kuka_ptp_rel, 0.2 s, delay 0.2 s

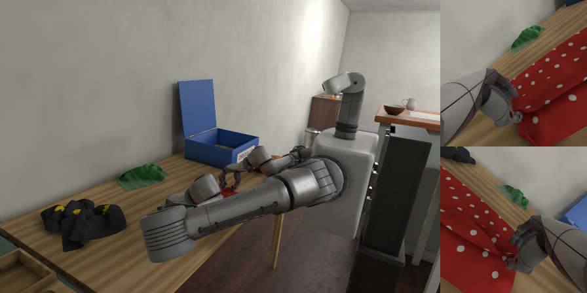R joints 36 55 -60 139 13 -87 78, 530 -174 814, 14 1 -99, 99 7 14, 34, tips 14 26 134, 25 76 135, 6 76 135, -11 76 132. L joints 54 68 -81 138 15 -72 92, 545 195 815, 13 -2 -99, -99 10 -14, 34, tips 14 -26 134, 25 -76 135, 7 -76 135, -11 -76 131. Torso joints 622. Base. Camera -34 971 1426, 46 -84 -31, -86 -50 7

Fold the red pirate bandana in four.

R: PTP_REL {A1 2.64, A2 0.98, A3 1.64, A4 0.84, A5 5.86, A6 -1.11, A7 -0.21}
R: GRIP(22.0)
R: SET_thumb({thumb_x 0.4, thumb_y 1.6, thumb_z 0.0})
R: SET_index({index_x 0.0, index_y -2.4, index_z 0.0})
R: SET_middle({middle_x 0.0, middle_y -1.7, middle_z 0.0})
L: PTP_REL {A1 2.59, A2 0.81, A3 0.98, A4 0.73, A5 5.13, A6 -0.17, A7 -1.54}
L: GRIP(23.6)
L: SET_index({index_x 0.0, index_y 1.2, index_z 0.0})
L: SET_middle({middle_x 0.0, middle_y 2.4, middle_z 0.0})
SET_torso({t1 1.0})
